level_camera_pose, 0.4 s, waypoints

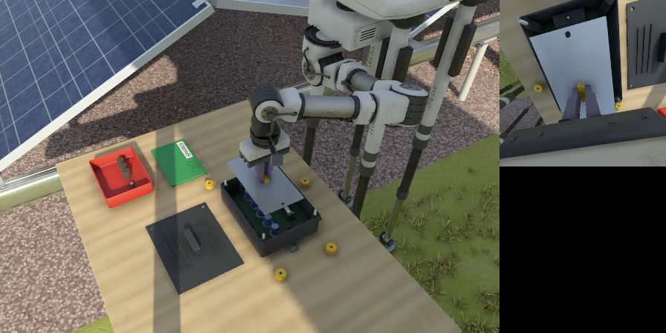R 33 796 771, 0 100 1, -87 0 -49, 11. Base. Camera 914, 0 70 71, 100 0 0
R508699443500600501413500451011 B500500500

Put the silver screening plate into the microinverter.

R512705436500600500413500451000
